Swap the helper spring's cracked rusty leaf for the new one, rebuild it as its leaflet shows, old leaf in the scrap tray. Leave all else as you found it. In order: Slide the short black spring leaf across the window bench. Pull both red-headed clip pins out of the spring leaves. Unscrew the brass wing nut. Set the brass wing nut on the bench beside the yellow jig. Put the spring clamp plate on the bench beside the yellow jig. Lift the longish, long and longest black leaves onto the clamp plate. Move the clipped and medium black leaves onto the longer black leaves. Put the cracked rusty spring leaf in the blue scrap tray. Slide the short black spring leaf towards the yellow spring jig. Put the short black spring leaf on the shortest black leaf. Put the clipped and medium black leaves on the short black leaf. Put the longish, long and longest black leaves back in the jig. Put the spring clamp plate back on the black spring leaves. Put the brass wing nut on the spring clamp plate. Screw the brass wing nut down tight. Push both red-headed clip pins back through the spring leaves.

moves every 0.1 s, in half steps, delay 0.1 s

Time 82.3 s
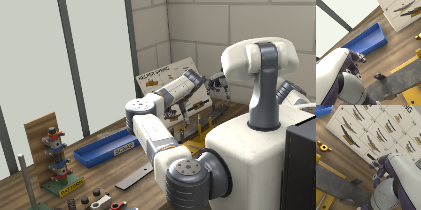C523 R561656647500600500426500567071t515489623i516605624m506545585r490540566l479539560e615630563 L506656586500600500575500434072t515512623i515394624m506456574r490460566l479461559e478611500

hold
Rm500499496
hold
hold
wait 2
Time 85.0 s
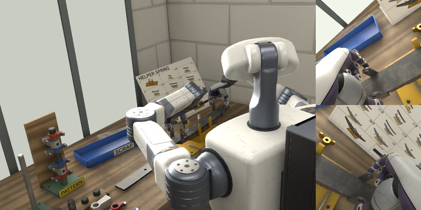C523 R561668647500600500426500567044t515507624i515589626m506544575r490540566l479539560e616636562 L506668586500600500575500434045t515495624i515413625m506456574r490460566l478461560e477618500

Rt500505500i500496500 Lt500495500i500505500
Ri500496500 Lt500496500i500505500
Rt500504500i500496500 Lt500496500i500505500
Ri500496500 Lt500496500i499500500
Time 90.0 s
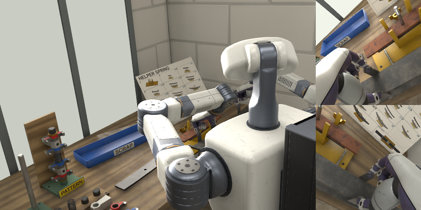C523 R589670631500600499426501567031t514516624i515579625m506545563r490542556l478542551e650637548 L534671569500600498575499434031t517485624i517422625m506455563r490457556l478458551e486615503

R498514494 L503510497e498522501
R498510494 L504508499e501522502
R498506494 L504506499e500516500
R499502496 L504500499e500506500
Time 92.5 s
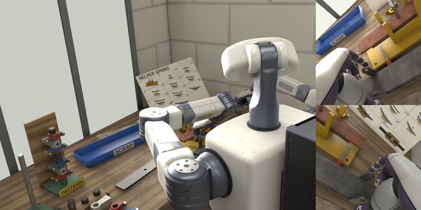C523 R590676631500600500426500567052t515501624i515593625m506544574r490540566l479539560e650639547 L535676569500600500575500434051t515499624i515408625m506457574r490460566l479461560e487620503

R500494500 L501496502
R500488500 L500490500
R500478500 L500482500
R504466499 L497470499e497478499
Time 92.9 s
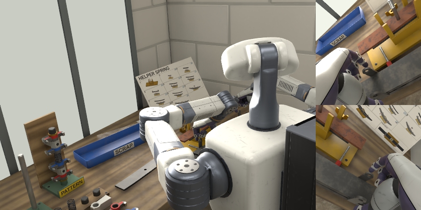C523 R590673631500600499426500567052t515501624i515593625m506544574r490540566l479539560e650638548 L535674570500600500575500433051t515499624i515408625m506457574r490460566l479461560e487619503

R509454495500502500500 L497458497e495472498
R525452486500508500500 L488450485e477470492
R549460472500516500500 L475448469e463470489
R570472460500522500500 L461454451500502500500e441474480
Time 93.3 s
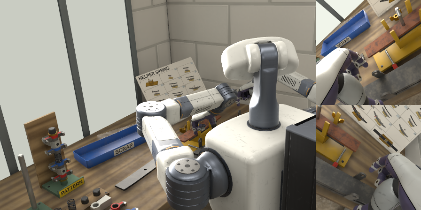C523 R595664628500600500430500571052t515501624i515593625m506544574r490540566l479539560e655634545 L532664567500600500575500434051t515499624i515408625m506457574r490460566l479461560e483613502

R582480451500526500500 L449460436e426470471
R587486449500528500500 L444466427500502500500e423452461
R587488449500528500500 L441470426498502501500e425450456
R589488448498528501500 L439468427498504501500e428440448
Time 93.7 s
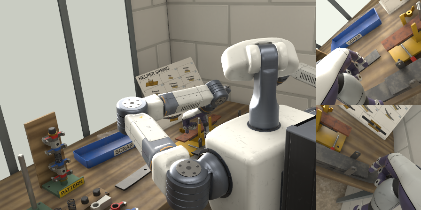C523 R613661618500600500445500583052t515501624i515593625m506544574r490540566l479539560e671622530 L521657553500600501574500432051t515499624i515408625m506457574r490460566l479461560e467605494

R589488448498528501500 L441470424e431450445
R589488448500528500500 L441470426e433464443
R589488448500528500500 L443470430497502499500e440462440
R587490449498528501500 L452474442e453454441
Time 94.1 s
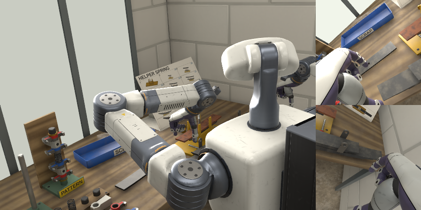C523 R631658607500600500463500593052t515501624i515593625m506544574r490540566l479539560e679605512 L509650537500600501572500431051t515499624i515408625m506457574r490460566l479461560e453596482

R588490451498526501500 L466482457e467466455
R574492458500522500500 L482490477
R554494473500516500500 L493496492
R530498484497510499500
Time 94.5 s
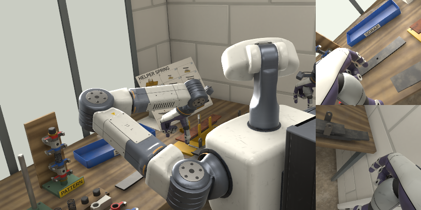C523 R647656599499600501478499598052t515501624i515593625m506544574r490540566l479539560e681596499 L505648531500600500572500431051t515499624i515408625m506457574r490460566l479461560e449592476

R513500495
hold
hold
hold
B500500503
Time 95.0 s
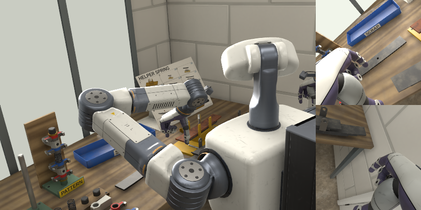C523 R648656598500600499480501598052t515501624i515593625m506544574r490540566l479539560e681595498 L504648531500600500572500431051t515499624i515408625m506457574r490460566l479461560e449592476

B500500512
B500500525
B500500538
R497498499 B500500549
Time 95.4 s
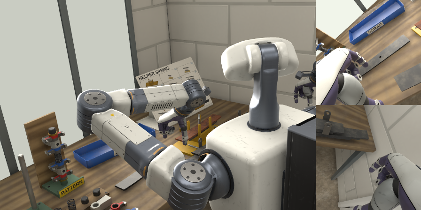C523 R640657602500600499475501597052t515501624i515593625m506544574r490540566l479539560e676595506 L500648528500600500576500435051t515499624i515408625m506457574r490460566l479461560e446592468

B500500558
B500500566
B500500572
B500500575
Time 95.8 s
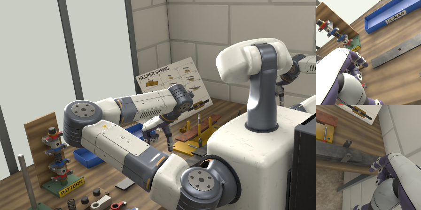C523 R608656613500600499457501591052t515501624i515593625m506544574r490540566l479539560e660595527 L484648515500600500586500450051t515499624i515408625m506457574r490460566l479461560e442592444

B500500575
B500500572
B500500569
B500500561
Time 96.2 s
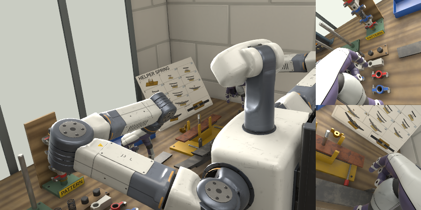C523 R566656619500600499438501579052t515501624i515593625m506544574r490540566l479539560e637595546 L467648495501600500595499470051t515499624i515408625m506457574r490460566l479461560e443592417

B500500553
R502500499501500502500 B500500542
B500500531
R501500502 B500500517
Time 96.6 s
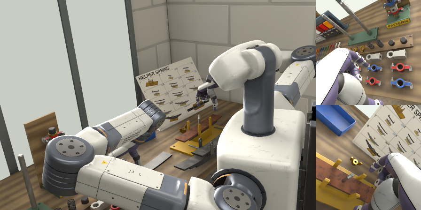C523 R539656617500600499427501569052t515501624i515593625m506544574r490540566l479539560e622595555 L460648480501600500599499485051t515499624i515408625m506457574r490460566l479461560e446592401

hold
hold
hold
hold
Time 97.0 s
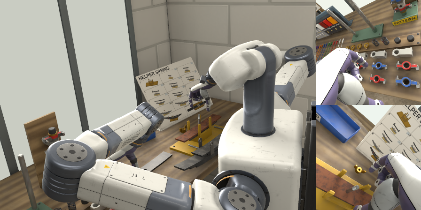C523 R535656617500600499426500567052t515501624i515593625m506544574r490540566l479539560e621595555 L459648478501600500599499487051t515499624i515408625m506457574r490460566l479461560e447592400

hold
hold
Rt500498501i502503501m500500509
Rt500494500i505508500m499508528
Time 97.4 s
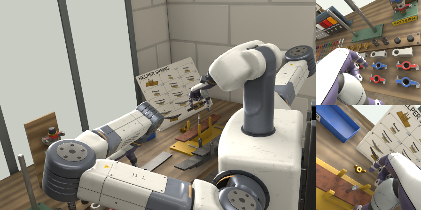C523 R535656617500600500426500567053t515501624i515593625m506543574r490540566l479539560e621595555 L459648478500600500599499487051t515499624i515408625m506457574r490460566l479461560e447592400

Rt500490499i506511499m499535545
Rt500490499i507509499m500557539
Rt500493499m501551520
Rm501527503
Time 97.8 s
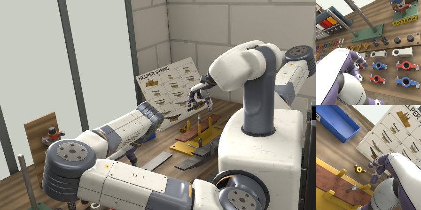C523 R535656617500600500426500567085t515491624i521605624m505576621r490540566l479539560e621595555 L459648478500600500599499487051t515499624i515408625m506457574r490460566l479461560e447592400

Rm501511500
hold
R500504500t500509501i500491500m500489500
R500510500t500511502i500488501m500488500
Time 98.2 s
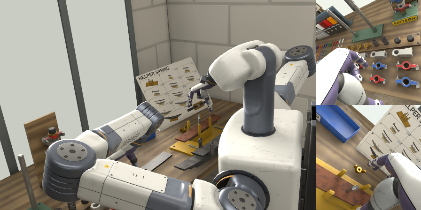C523 R535656617500600500426500567096t515488623i524604625m507605626r490540566l479539560e621595555 L459648478500600500599499487051t515499624i515408625m506457574r490460566l479461560e447592400

R497522499t500515501i500489500m500489500
R496538500t500512500i500491500m500495500
R496550500i500496500m500495500
R495556498500498500500i500496500m500495500
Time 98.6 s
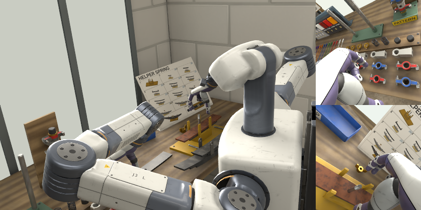C523 R535662617500600499426500567069t515506625i524589626m506591625r490540566l479539560e620596557 L459648478500600500599500487051t515499624i515408625m506457574r490460566l479461560e447592400

R495556498t500502500i500499500m500498500
R495554498t500513500i500494500m500494500r500501499l500500498
R497548499t500503500i500499500m500498500r500500501l501500500
R497540499t500497500r500500501
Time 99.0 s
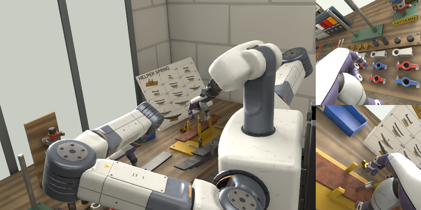C523 R534674616500600499425500566056t515514625i524584626m506585625r490540565l479539559e618598559 L459648478500600500599499487051t515499624i515408625m506457574r490460566l479461560e447592400

R500532500l500500501
R500526500502500499500m500501500
R500520500
R500516500
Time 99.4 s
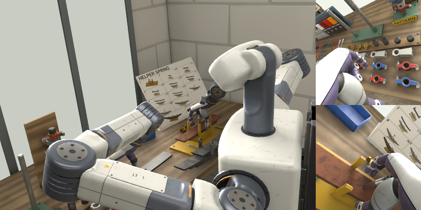C523 R534680616500600500425500566063t515508625i524586626m506586625r490540566l479539560e616599561 L459648478500600500599500487051t515499624i515408625m506457574r490460566l479461560e447592400

R500510500
hold
hold
Rt500503500i500498500m500496500
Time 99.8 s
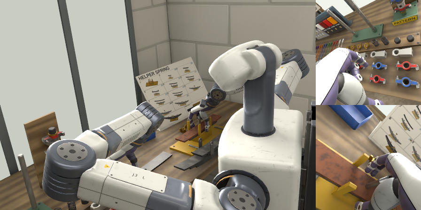C523 R534682616500600500425500566063t515508625i524586626m506586625r490540566l479539560e616599561 L459648478500600500599499487051t515499624i515408625m506457574r490460566l479461560e447592400

Rt500504500i500496500m500495500
Rt500504500m500495500
Rt500504500i500496500m500495500
Rt500504500i500495500m500495500
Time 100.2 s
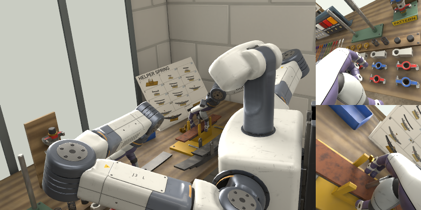C523 R534682616500600500425500566054t515512625i524582626m506580626r490540566l479539560e616599561 L459648478500600500599499487051t515499624i515408625m506457574r490460566l479461560e447592400

Rt500504500i500495500m500495500
Rt500504500i500495500m500499500
Rt500504500i500499500
Rt500511498i499494499m500493498r500500499l500500499
Rt502527493i499486497m500485495r500500497l500500497
Rt504541486i498478495m499478493l501500497
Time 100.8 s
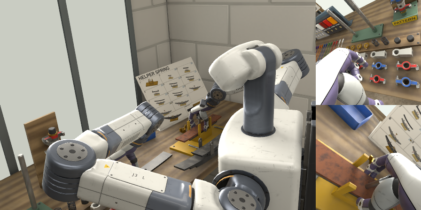C523 R534682616500600500425500566046t515517624i524577626m506577625r490540566l478539559e616599561 L459648478500600500599499487051t515499624i515408625m506457574r490460566l479461560e447592400

Rt504541486i498478495m499478493r500500497
Rt504542485i498476494m499477493r500500497l501501498
Rm499477492r500500497l501501498
Rr500500497l500500498
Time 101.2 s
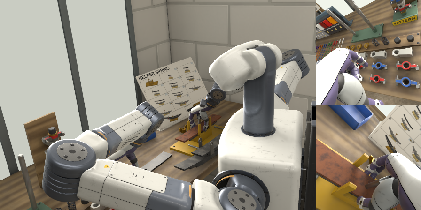C523 R534682616500600500425500566043t515518624i524576625m506576625r490540562l479540556e616599561 L459648478501600500599499487051t515499624i515408625m506457574r490460566l479461560e447592400

Rr500500497l500500498
hold
Rt504543484r500501498l500501498
hold
hold
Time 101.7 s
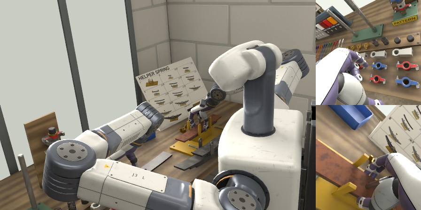C523 R534682616500600500425500566043t515518624i524576625m506576625r490541558l479541552e616599561 L459648478501600500599499487051t515499624i515408625m506457574r490460566l479461560e447592400

R500496500r499501499l500501499
R500492500
R500488500
R500476500r500501499l500500499
R500466500
R499456498
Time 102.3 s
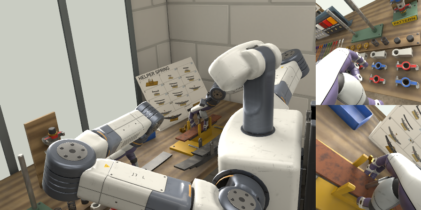C523 R534681616501600500425501566043t515517624i524576625m506576625r490542557l478542551e616599560 L459648478501600500599499487051t515499624i515408625m506457574r490460566l479461560e447592400

R501446497
R500442500
R500446500
R499448498
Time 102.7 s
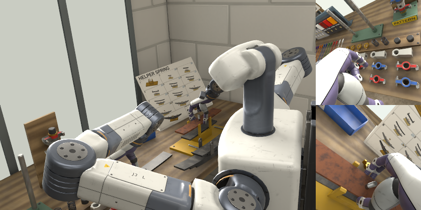C523 R534670616500600500425500566043t515517625i524576625m506576625r490542556l478542551e618597558 L459648478501600500599499487051t515499624i515408625m506457574r490460566l479461560e447592400

R501448497
R497448497
R490454497
R475466497
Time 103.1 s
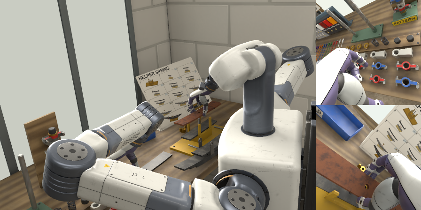C523 R533661616500600500425500566043t515517625i524576625m506576625r490542556l478542551e619596557 L459648478500600500599499487051t515499624i515408625m506457574r490460566l479461560e447592400

R457478495500502500500
R436492495500504500500
R421500494500504500500
R414506493500504500500
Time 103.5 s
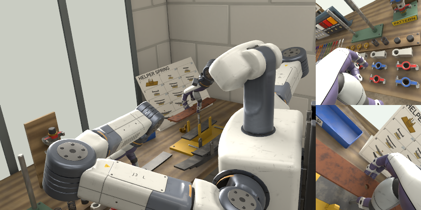C523 R523658616500600500426500568043t515517625i524576625m506576625r490542556l478542551e613600563 L459648478500600500599500487051t515499624i515408625m506457574r490460566l479461560e447592400

R411508492500504500500
R410508490501506502500
R411506492
R411506492503504501500
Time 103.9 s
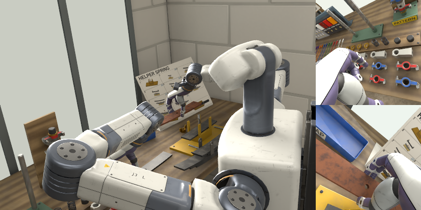C523 R507661614500600499429501570043t515517625i524576625m506576625r490542556l478542551e603611571 L459648478500600500599500487051t515499624i515408625m506457574r490460566l479461560e447592400

R409506492502504499500
R408508491500504500500e402588519
R408506491500504500500e403566510
R410506490502504499500
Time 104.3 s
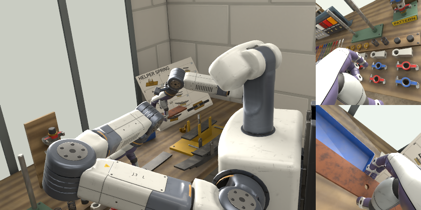C523 R486664613500600499431501572043t515517625i524576625m506576625r490542556l478542551e579634577 L459648478500600500599499487051t515499624i515408625m506457574r490460566l479461560e447592400

R410506490502504499500
R411508492503504501500
R411508492503504501500
R411508492500504500500
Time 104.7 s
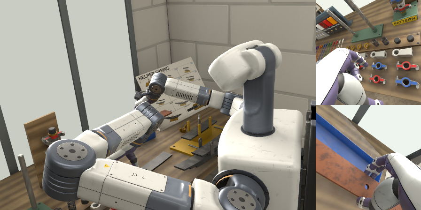C523 R467667612500600500433500575043t515517625i524576625m506576625r490542556l478542551e559642575 L459648478500600500599499487051t515499624i515408625m506457574r490460566l479461560e447592400

R410506490500504500500
R415508490503504501500
R418510493503504501500
R430516502
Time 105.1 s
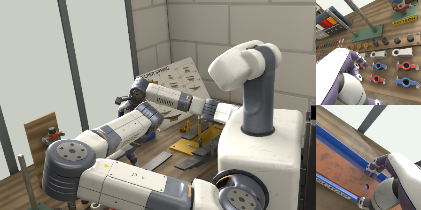C523 R448670610500600500436501577043t515517625i524576625m506576625r490542556l478542551e539644570 L459648478501600500599499487051t515499624i515408625m506457574r490460566l479461560e447592400

R442522510501502502500
R456528515
R470528518
R482520514
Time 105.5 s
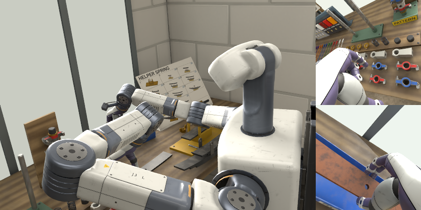C523 R436677612500600499437501578043t515517625i524576625m506576625r490542556l478542551e528644565 L459648478501600500599499487051t515499624i515408625m506457574r490460566l479461560e447592400

R491510510503500501500
R495500504
hold
hold
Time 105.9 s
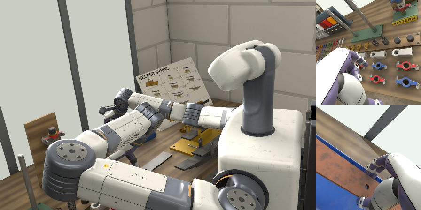C523 R434680614500600500437500578043t515517625i524576625m506576625r490542556l478542551e526644564 L459648478501600500599499487051t515499624i515408625m506457574r490460566l479461560e447592400

hold
hold
hold
hold
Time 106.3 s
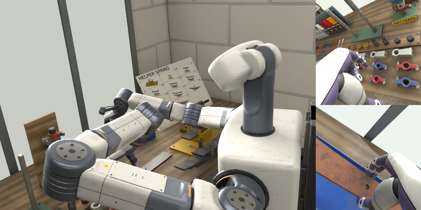C523 R434680614500600500437500578043t515517625i524576625m506576625r490542556l478542551e526644564 L459648478501600500599499487051t515499624i515408625m506457574r490460566l479461560e447592400

R502490499
R504490499
hold
R501492497
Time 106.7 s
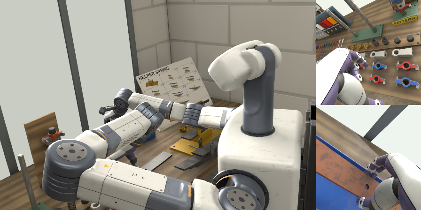C523 R435680614500600500437500578043t515517625i524576625m506576625r490542556l478542551e527644564 L459648478501600500599499487051t515499624i515408625m506457574r490460566l479461560e447592400

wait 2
R501500497i497477494m500478493r500501500
R501508497
R501522497
R502532499
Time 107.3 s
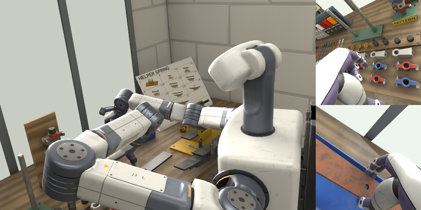C523 R435682614500600500437500578043t515517625i523576625m507576626r490543556l478542551e527645564 L459648478501600500599499487051t515499624i515408625m506457574r490460566l479461560e447592400

R502536499
R502530499
R501524497
R501516497e500502500
